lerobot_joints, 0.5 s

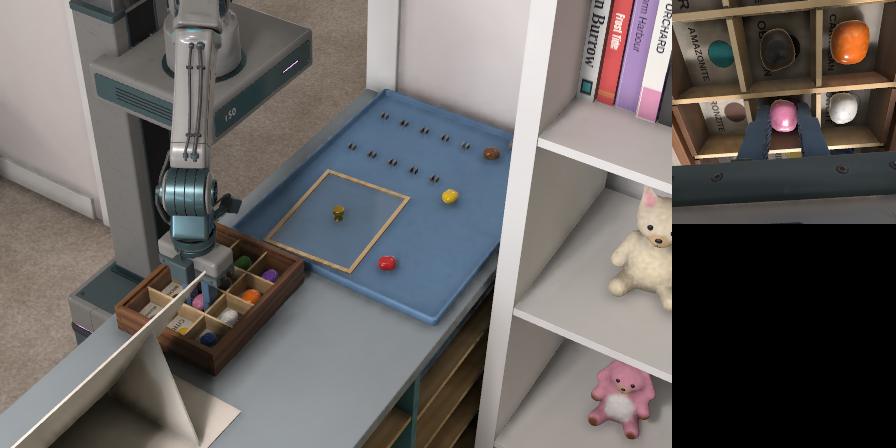R joints 46 51 -10 83 11 47 29, 423 -476 35, 0 0 -100, 100 2 0, 24. Torso joints 493. Base. Camera 1302 -1418 1291, -42 63 -65, 84 55 0
{"j1.pos": 46.2, "j2.pos": 51.5, "j3.pos": -10.1, "j4.pos": 82.7, "j5.pos": 10.9, "j6.pos": 46.7, "j7.pos": 28.6, "grip.pos": 21, "t1.pos": 492.7, "forward.pos": 0.0, "left.pos": 0.0, "turn_left.pos": 0.0}

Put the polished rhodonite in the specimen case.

{"j1.pos": 46.3, "j2.pos": 52.2, "j3.pos": -10.0, "j4.pos": 82.6, "j5.pos": 11.1, "j6.pos": 46.0, "j7.pos": 28.5, "grip.pos": 19, "t1.pos": 492.7, "forward.pos": 0.0, "left.pos": 0.0, "turn_left.pos": 0.0}
